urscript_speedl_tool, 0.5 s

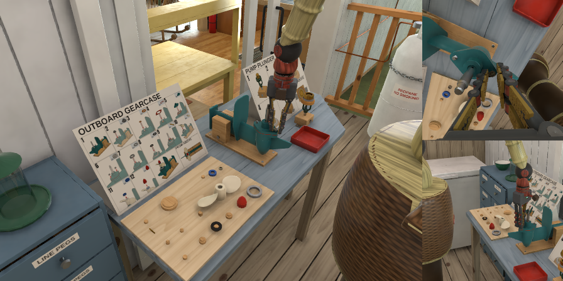R 229 600 896, 0 100 -1, 96 0 -27, 17. Base. Camera 764, 0 60 80, 100 0 0

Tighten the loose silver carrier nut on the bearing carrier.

speedl(in_tool([0.000, 0.000, 0.001, 0.00, 0.00, 0.04]), a=5)
rq_move(255)
set_base([0.000, 0.000, 0.000])
